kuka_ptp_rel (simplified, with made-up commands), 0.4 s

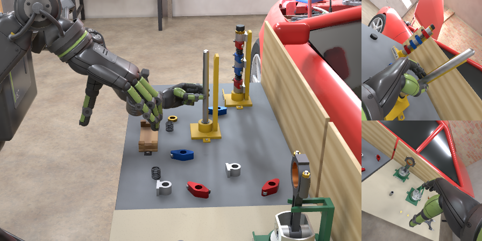R joints 127 81 -82 99 91 -98 18, 398 -447 437, 0 0 -100, 100 0 0, 96, tips 15 -12 123, 21 106 124, 4 106 125, -13 107 122, -28 104 102. L joints 52 55 -92 100 140 70 29, 587 302 139, 93 -37 0, -37 -93 0, 20, tips 15 -28 125, 24 -63 125, 7 -63 126, -10 -43 56, -22 -41 51. Torso joints 390. Base. Camera 490 -1196 816, 1 89 -46, 100 -2 -2

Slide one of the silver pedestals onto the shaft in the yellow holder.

R: PTP_REL {A1 -0.04, A2 -0.07, A3 -0.03, A4 -0.07, A5 -0.02, A6 0.04, A7 -0.01}
L: PTP_REL {A1 -1.88, A2 3.14, A3 -0.15, A4 3.48, A5 -1.72, A6 1.23, A7 0.91}
L: GRIP(33.2)
L: SET_thumb({thumb_x -1.4, thumb_y 3.6, thumb_z 0.0})
L: SET_index({index_x 0.0, index_y -4.3, index_z 0.0})
L: SET_middle({middle_x -0.1, middle_y -5.3, middle_z -0.1})
L: SET_ring({ring_x 0.5, ring_y 3.1, ring_z 5.7})
L: SET_little({little_x -0.6, little_y 1.4, little_z 5.2})
